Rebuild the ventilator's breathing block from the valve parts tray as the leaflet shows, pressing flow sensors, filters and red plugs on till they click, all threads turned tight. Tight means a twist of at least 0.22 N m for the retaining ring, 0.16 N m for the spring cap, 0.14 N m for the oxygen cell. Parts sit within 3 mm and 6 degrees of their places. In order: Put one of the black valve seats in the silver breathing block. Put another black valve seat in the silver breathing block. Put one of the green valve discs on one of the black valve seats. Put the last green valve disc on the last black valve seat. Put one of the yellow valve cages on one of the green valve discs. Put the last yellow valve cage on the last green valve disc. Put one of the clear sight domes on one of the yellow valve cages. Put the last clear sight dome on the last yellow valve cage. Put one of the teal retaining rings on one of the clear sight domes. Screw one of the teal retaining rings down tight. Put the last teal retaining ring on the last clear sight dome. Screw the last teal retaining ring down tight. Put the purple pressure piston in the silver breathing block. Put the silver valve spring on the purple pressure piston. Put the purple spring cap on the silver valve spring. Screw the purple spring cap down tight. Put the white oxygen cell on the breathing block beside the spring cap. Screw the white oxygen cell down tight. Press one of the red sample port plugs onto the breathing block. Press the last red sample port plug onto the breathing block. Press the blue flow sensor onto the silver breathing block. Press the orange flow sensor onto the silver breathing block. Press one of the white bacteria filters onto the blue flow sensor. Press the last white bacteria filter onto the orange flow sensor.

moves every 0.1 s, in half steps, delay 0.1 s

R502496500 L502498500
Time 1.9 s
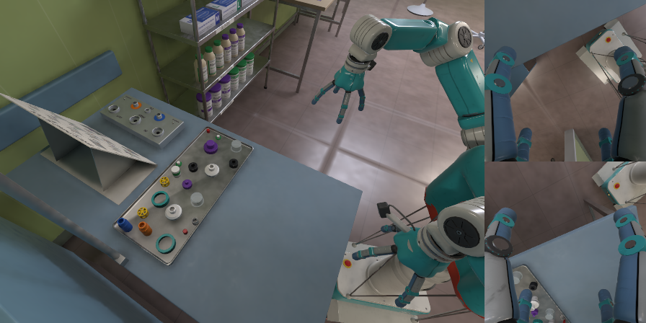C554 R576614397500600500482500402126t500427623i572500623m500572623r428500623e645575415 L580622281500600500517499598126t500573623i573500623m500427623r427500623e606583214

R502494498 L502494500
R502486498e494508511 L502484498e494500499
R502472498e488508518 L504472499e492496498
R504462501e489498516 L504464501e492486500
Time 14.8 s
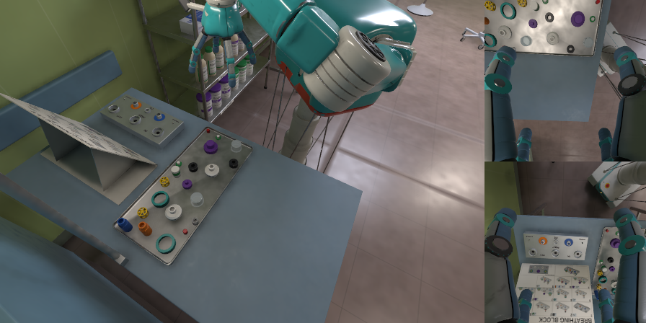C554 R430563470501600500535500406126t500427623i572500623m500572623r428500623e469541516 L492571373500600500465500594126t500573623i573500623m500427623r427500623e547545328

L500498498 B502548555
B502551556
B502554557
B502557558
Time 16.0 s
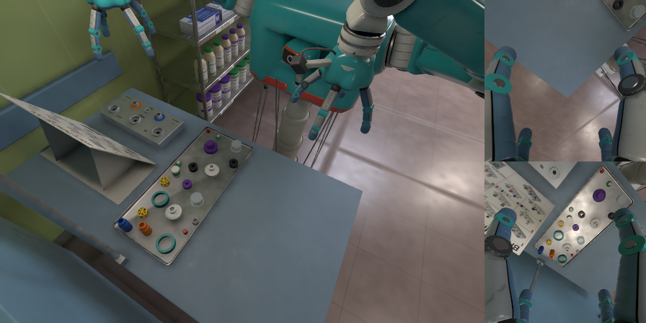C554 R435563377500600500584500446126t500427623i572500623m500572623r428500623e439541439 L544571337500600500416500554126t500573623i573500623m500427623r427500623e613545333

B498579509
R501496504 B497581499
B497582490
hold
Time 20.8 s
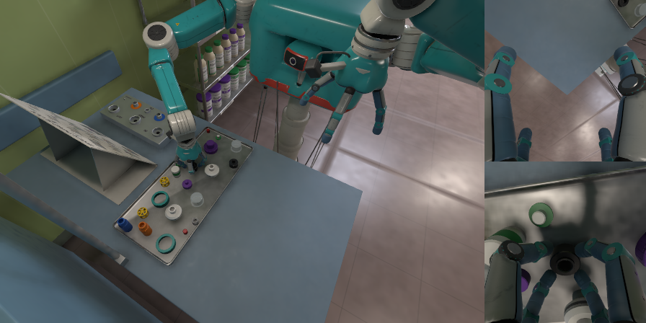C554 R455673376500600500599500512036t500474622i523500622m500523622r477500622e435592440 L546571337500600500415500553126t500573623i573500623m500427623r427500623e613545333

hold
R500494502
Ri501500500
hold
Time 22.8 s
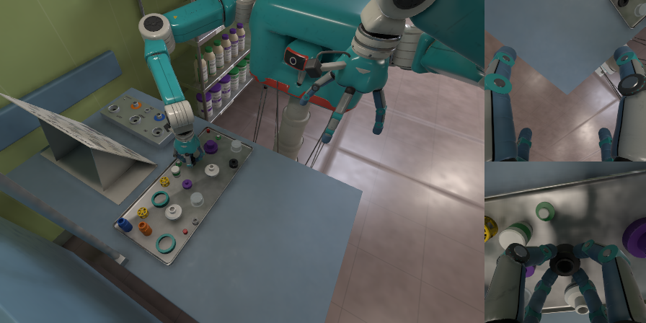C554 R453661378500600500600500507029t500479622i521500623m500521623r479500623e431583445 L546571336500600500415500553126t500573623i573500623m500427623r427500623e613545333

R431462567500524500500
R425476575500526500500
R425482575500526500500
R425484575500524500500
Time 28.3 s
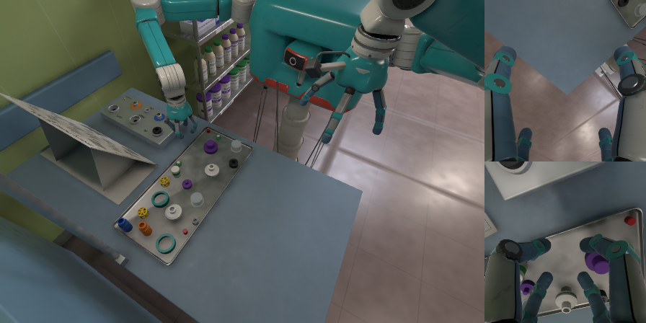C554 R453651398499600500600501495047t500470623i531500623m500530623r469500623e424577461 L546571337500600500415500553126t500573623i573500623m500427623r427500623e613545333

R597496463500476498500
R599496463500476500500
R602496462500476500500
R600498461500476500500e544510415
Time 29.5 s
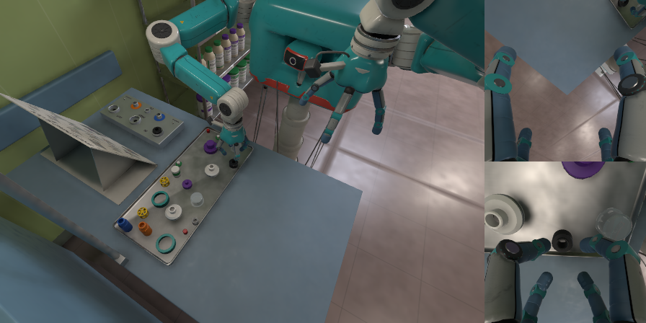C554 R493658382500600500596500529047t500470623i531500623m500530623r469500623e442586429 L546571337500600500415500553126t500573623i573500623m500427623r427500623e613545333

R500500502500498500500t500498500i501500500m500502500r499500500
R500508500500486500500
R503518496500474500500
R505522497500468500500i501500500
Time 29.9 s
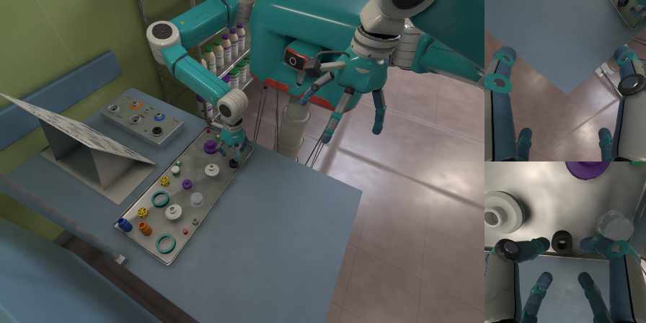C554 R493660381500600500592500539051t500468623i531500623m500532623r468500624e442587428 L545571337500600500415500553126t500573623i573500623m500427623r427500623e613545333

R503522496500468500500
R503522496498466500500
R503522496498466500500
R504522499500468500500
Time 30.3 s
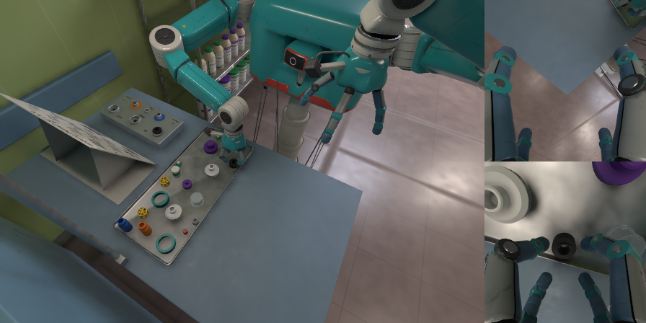C554 R494666380500600500580500561051t500468623i532500623m500532623r468500624e444590427 L545571337500600500415500553126t500573623i573500623m500427623r427500623e613545333

R504522499500470500500
R502526498500478500500
R500528500500488500500
R500518502
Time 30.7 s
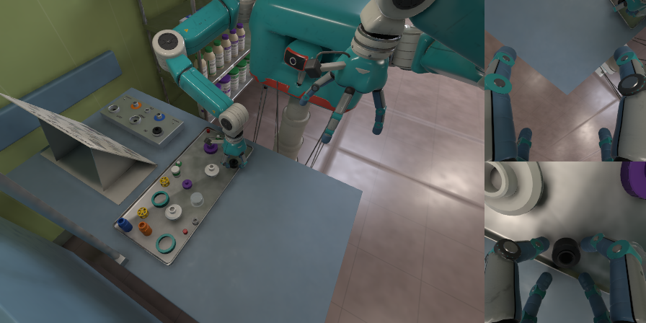C554 R494672380500600501568499573051t500468623i532500623m500532623r468500624e445593427 L546571337500600500415500553126t500573623i573500623m500427623r427500623e613545333

R502504502
hold
hold
Rt500505500i495500500m500494500r506500500
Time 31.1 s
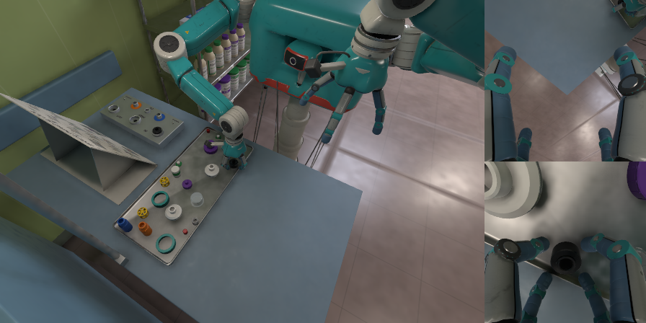C554 R494673380500600501568499573051t500468623i532500623m500532623r468500623e445594427 L546571337500600500415500553126t500573623i573500623m500427623r427500623e613545333

hold
Rt500505500i495500500
Rt500505500i495500500m500494500r501500499
Rt500505500i495500500m500494500
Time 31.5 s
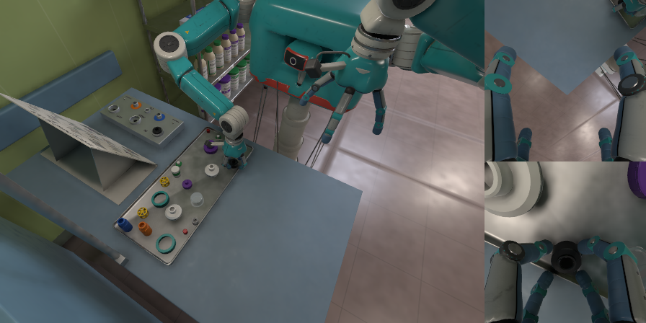C554 R494673380500600500568499573039t500474623i527500623m500526623r470500624e445594427 L546571336500600500415500553126t500573623i573500623m500427623r427500623e613545333

Rt500505500i495500500m500494500
Rt500505500i495500500m500494500
Rt500501500i495500500m500499500r501500500
Rt500503498i495500498m500494497r506500498
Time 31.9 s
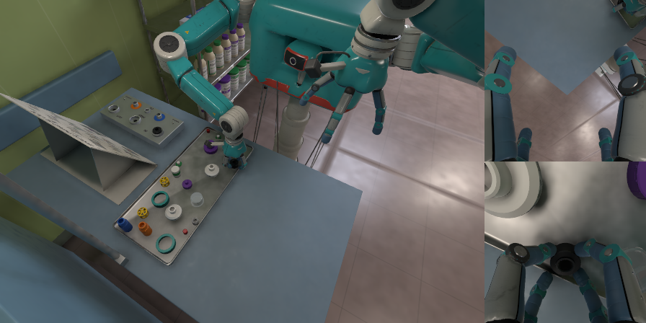C554 R494673380500600501568499573031t500477624i523500624m500522624r469500623e445594427 L546571337500600500415500553126t500573623i573500623m500427623r427500623e613545333

Rt500507496i489500495m500488494r513500496
Rt500510495i487500493m500484492r517500494
Rt500510496r517500494
R498480502t500511495i487500494m500483492
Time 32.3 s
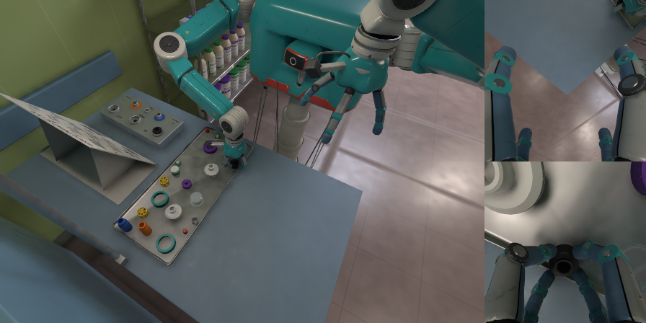C554 R494673380500600501568499573029t500478622i520500622m500521623r477500621e445594427 L546571336500600500415500553126t500573623i573500623m500427623r427500623e613545333

R500450502r509500497
R486428507498504502500r508500497e477454512
R461426523500516500500t500511496e461448533
R434440535500528500500e448454557
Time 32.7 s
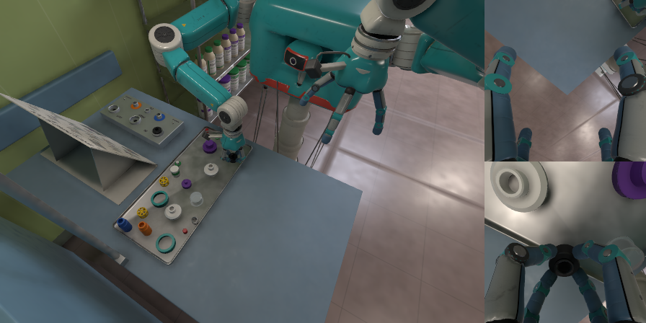C554 R490660382500600500572500569029t500479622i520500622m500521623r477500621e440585430 L546571336500600500415500553126t500573623i573500623m500427623r427500623e613545333

R411464545500534500500
R402482551500538500500
R400492551500538500500
R400494551500538500500
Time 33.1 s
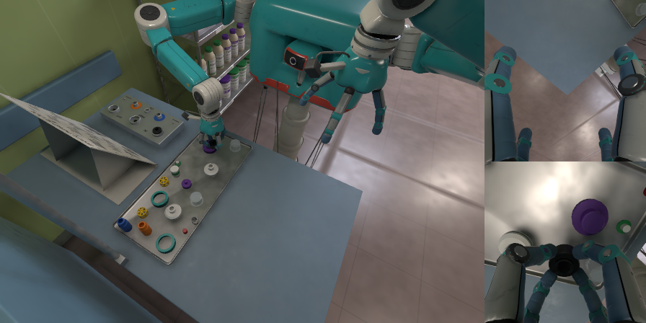C554 R469656392500600499588500547029t500479623i520500622m500521623r477500621e429580448 L545571337500600500415500553126t500573623i573500623m500427623r427500623e613545333

R400494551502538500500
R399492553502540500500
R400492551500540500500
R398494548500538500500e487476575
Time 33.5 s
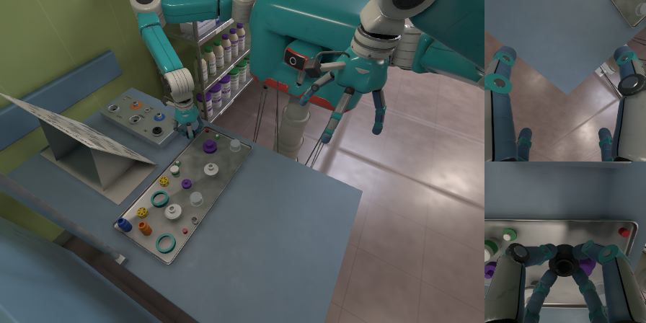C554 R447654403500600500598500519029t500479623i520500622m500521623r477500621e423576467 L545571337500600500415500553126t500573623i573500623m500427623r427500623e613545333

R400494551500538500500e492478568
R400492551500538500500e497480565
R400494551500538500500e500480559
R400494551500538500500
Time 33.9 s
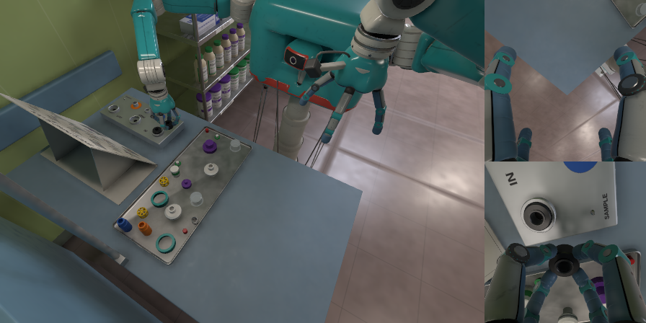C554 R425654414500600500600500491029t500479623i520500622m500521623r477500621e422571481 L546571337500600500415500553126t500573623i573500623m500427623r427500623e613545333

R398492548500538502500
R398492550500538502500 L502496502
R400494551500538500500
R400494551500540500500
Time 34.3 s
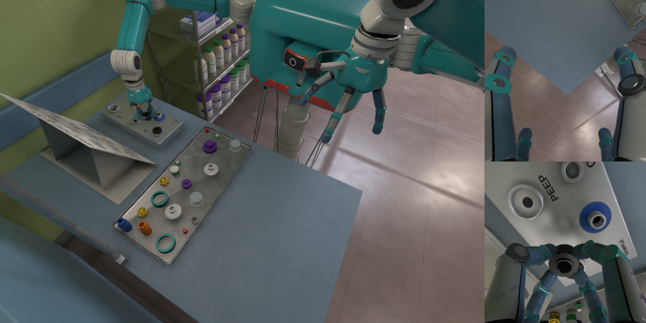C554 R403653425500600500593500463029t500479623i520500622m500521623r477500621e423570488 L546570337500600500415500553126t500573623i573500623m500427623r427500623e613545333

R398494550500540500500
R398492550500538500500
R399494553502538500500t500511495i488500495m501484493r509500497e498508489
R400498551500538502500e496512479
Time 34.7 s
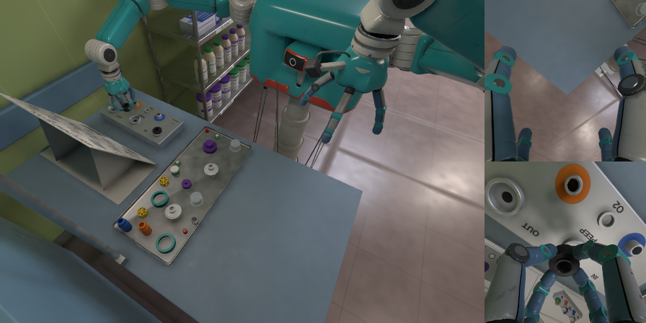C554 R381652436501600500578500437029t500479623i520500622m500521623r477500621e423572489 L546570337500600500415500553126t500573623i573500623m500427623r427500623e613545333

R400506549500538502500
R420522541500532500500
R452536525500518500500
R479536512502508502500
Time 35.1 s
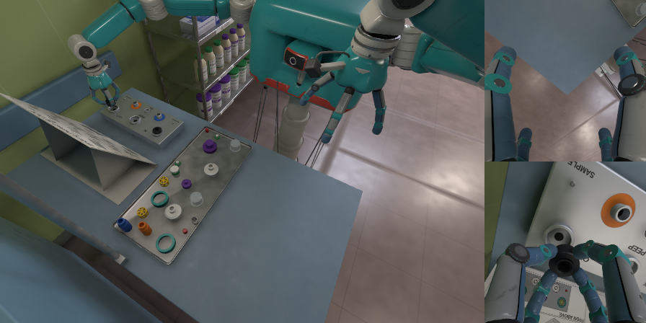C554 R364657445501600500562499422029t500479623i520500622m500521623r477500621e422580481 L545571337500600500415500553126t500573623i573500623m500427623r427500623e613545333

R495516505
hold
Ri488499495m501484493
Ri488499495m501484493
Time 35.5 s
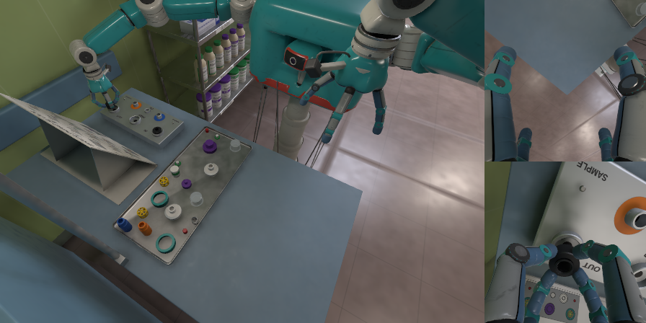C554 R364659445500600500561500421029t500479623i520500622m500521623r477500621e422581480 L546571337500600500415500553126t500573623i573500623m500427623r427500623e613545333

R502498500i488499495m501484493
R505502503i488499495m501484493
R507504506i488499495m502484493r509499496
R505504505i488499495m502484493r509499496
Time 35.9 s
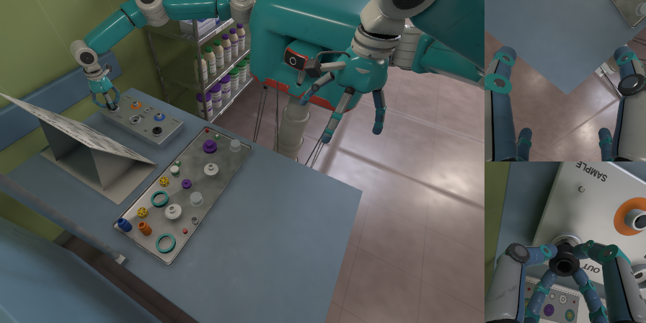C554 R364660446500600500561501421029t500479623i520500622m500521623r477500621e422581481 L546571337500600500415500553126t500573623i573500623m500427623r427500623e613545333

R504506503t500512495i488499495m502484493r509499496
R502506500i488499495m502484493
R500506500i488499495m502484493r509499497
R500506500i488499495m502484493r509499497
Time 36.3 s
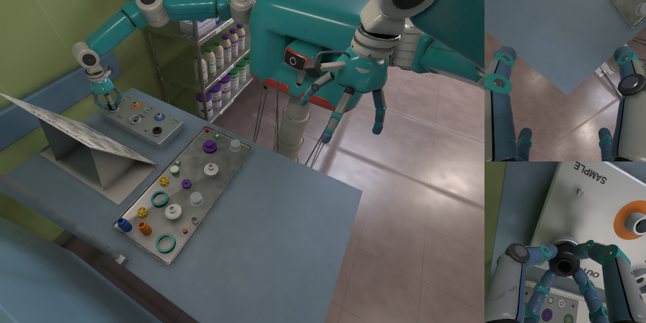C554 R364662446500600500561501421028t500479623i520500622m500521623r478500621e422582481 L546571337500600500415500553126t500573623i573500623m500427623r427500623e613545333

R502504500i488499495m502483493r509499497
R502502502i488499495m502483492r509499496
Ri488499495m502483492r509499496
R502500502i488499495m502483492r509499496
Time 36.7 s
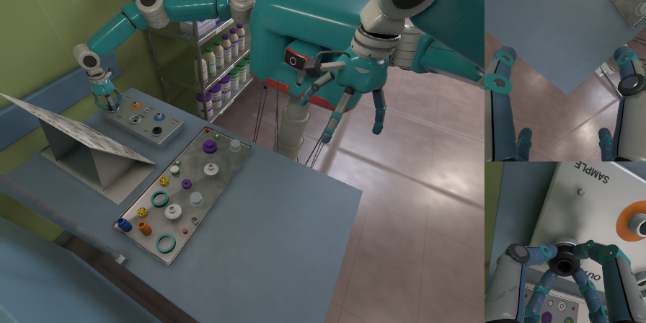C554 R365663446500600500561501421028t500479623i520500622m500521623r478500621e423583481 L546571337500600500415500553126t500573623i573500623m500427623r427500623e613545333

Ri488499495m502484492r509499496
Ri488499495m502484493r509499496
Ri488499495m503484493r509499496
Rt500509496i490499496m502487495r507499497
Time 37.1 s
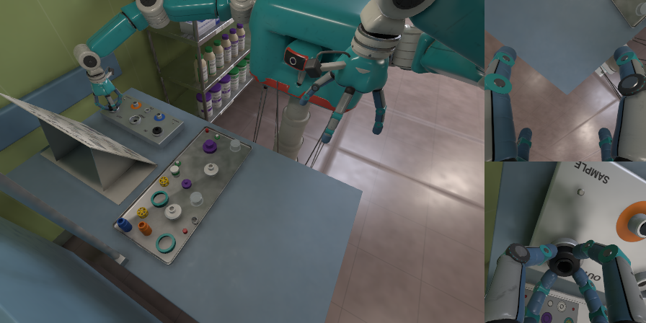C554 R365663446500600500561501421028t500479623i520500622m500521623r478500621e423583481 L546571337500600500415500553126t500573623i573500623m500427623r427500623e613545333

R500498502t500504499i496500499m501495498r503500499
R500496502t500499500i501500500m500501500r499500500
Rt500498500i502500500m500502500r498500500
Rt500497500i503500500m500503500r497500500
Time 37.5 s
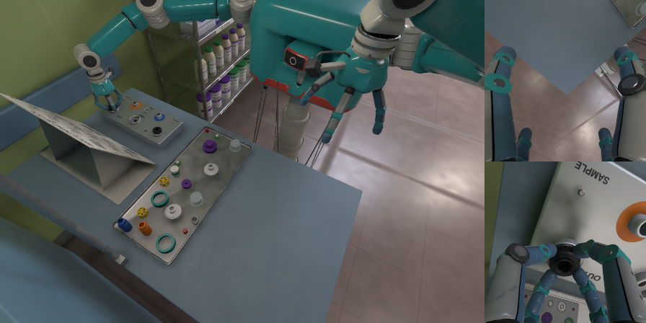C554 R365663446500600500561501421032t500477623i522500623m500522623r476500621e423583481 L546571337500600500415500553126t500573623i573500623m500427623r427500623e613545333

Rt500496500i504500500m500504500r496500500
Rt500495500i505500500m500506500r495500501
Ri505500500r497500501
R502494500r499500501
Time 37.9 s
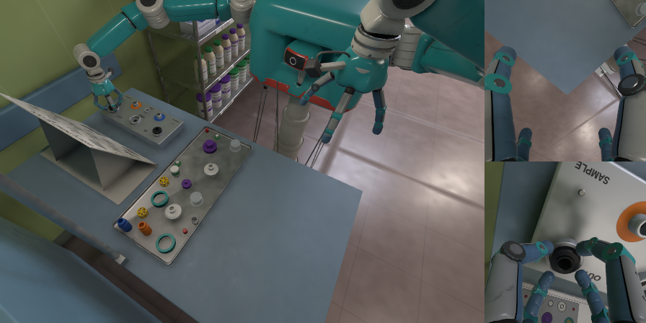C554 R364663446500600500561501421042t500472623i527500623m500527623r472500622e423583481 L546571337500600500415500553126t500573623i573500623m500427623r427500623e613545333

R505470497r499500501
R512444492t500503500i498500500m500497500r501500501
R539442469t500505500i496500500m500496500r503500500
R568458447498498500500m500496500r504500500
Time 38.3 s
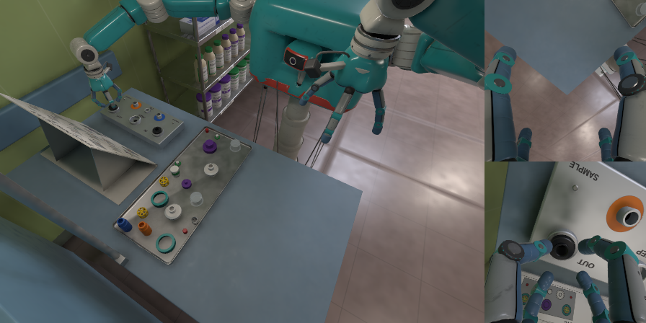C554 R368654443499600500561501421040t500474623i527500623m500527623r472500623e422577484 L546571337500600500415500553126t500573623i573500623m500427623r427500623e613545333

R584474431498496498500t500505500i496500500m500496500r504500500e503466507
R586488428500496498500t500504500i496500500m500496500r504500500
R588494428500496500500i496500500m500496500r504500500
R588496428500496500500t500501500i500500501m500499500r501500500
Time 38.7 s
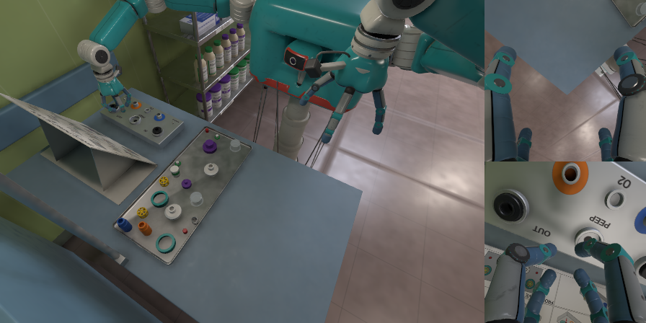C554 R386652427499600500563500423030t500479623i522500623m500522623r477500623e422572484 L546571337500600500415500553126t500573623i573500623m500427623r427500623e613545333

R588494428500496498500t500504498i495500498m500494498r505500498
R589494426500496498500t500501500i499500500m500499500r502500500
R588496428500496500500t500503499i496500499m500496499r504500499e501498455
R586496430500496500500t500505498i491500497m500492497r508500497
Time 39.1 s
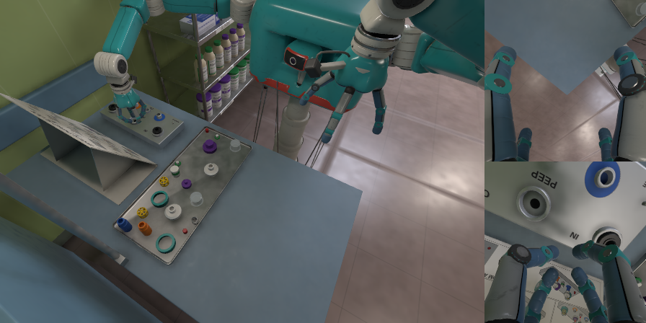C554 R405651411500600500566500425025t500481622i520500622m500519622r480500622e422572476 L546571337500600500415500553126t500573623i573500623m500427623r427500623e613545333

R588494428498496500500t500498501i501500501m500501501r500500501
R588496428498496498500
R586496428500496500500t500496502i505500502
R588496428500496500500e515508428
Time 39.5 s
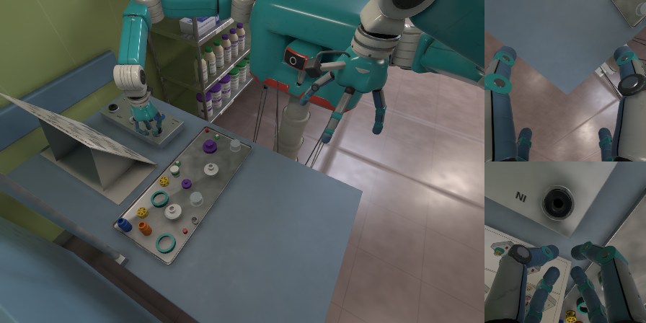C554 R424651395500600500568500427026t500480623i520500623m500519623r480500623e424574463 L546571337500600500415500553126t500573623i573500623m500427623r427500623e613545333

R588502428500496500500e520506422
R583510435
R559526453500498500500
R532536474
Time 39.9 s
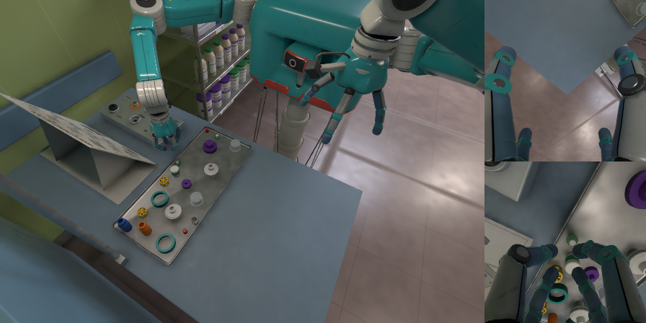C554 R440654381500600500570500428027t500480623i520500623m500520623r480500623e428577448 L546571336500600500415500553126t500573623i573500623m500427623r427500623e613546333

R512530492
hold
R502498500
hold
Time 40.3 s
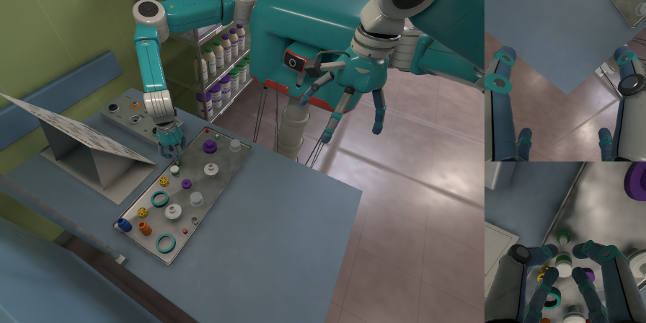C554 R442658379500600500570500428027t500480623i520500623m500520623r480500623e429579446 L546571337500600500415500553126t500573623i573500623m500427623r427500623e613546333

R502498502
R500514502
R498534502
R496548501e508524491
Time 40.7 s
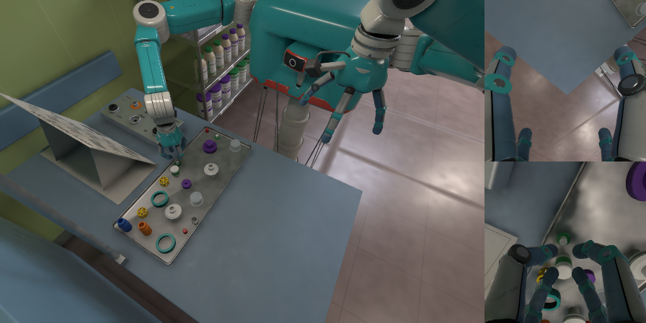C554 R442662379500600500570500428027t500480623i520500623m500520623r480500623e430582446 L546571337500600500415500553126t500573623i573500623m500427623r427500623e613546333

R496550501e508524491
R500544502e507524493
R501534504
R500514500
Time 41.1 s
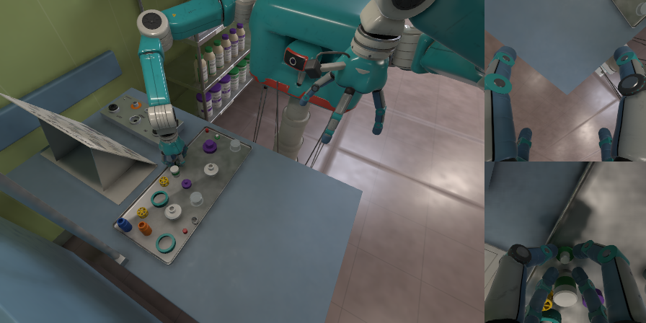C554 R441672379500600500570500428027t500480623i520500623m500520623r480500623e431587444 L546571337500600500415500553126t500573623i573500623m500427623r427500623e613545333

R500504502
hold
hold
R502494502
R501492504t500505500i496500500m500496500r504500500
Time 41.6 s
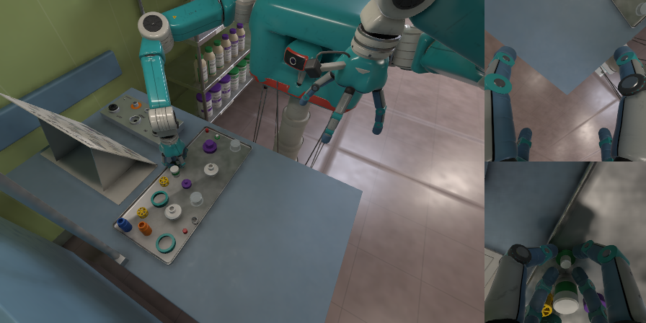C554 R441672380500600500570500428027t500480623i520500623m500520623r480500623e432587444 L546571337500600500415500553126t500573623i573500623m500427623r427500623e613545333

Ri495500500m500495500r505500500
Rt500506500m500495500r505500500
Rt500506500i495500500m500495500r505500500
Rt500505500i495500500m500495500r505500500
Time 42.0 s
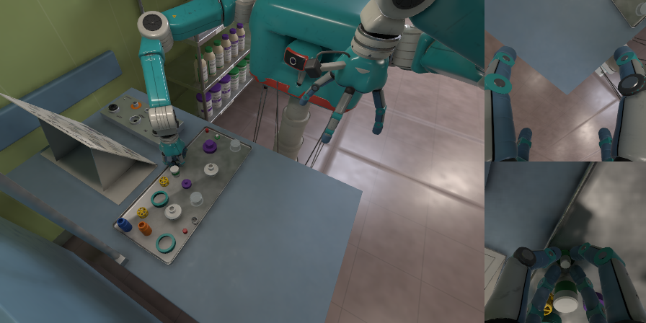C554 R441672380500600500570500428016t500486623i516500623m500515623r485500623e431587444 L546571337500600500415500553126t500573623i573500623m500427623r427500623e613545333

Rt500505500i495500500m500494500r505500500
Rt500506500i495500500m500494500r505500500
Rt500502500i495500500m500498500r506500500
Rt500502499i498500500m500497499r502500499
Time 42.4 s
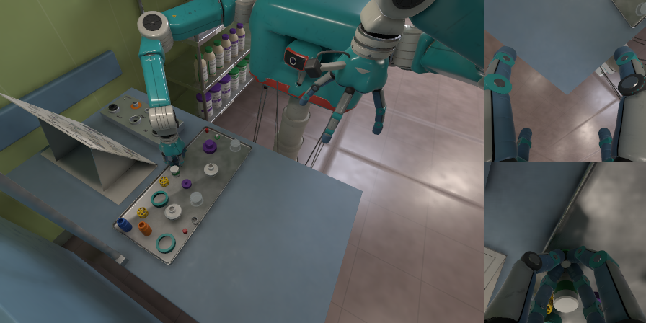C554 R441672380500600500570500428009t500490625i511500624m500512625r489500624e431587444 L546571337500600500415500553126t500573623i573500623m500427623r427500623e613545333

Rt500505496i494500496m500491495r507500496
Rt500509495i489500493m500486493r511500493
Rt500511494i486500492m500484491r515500492
R502492500r514500492
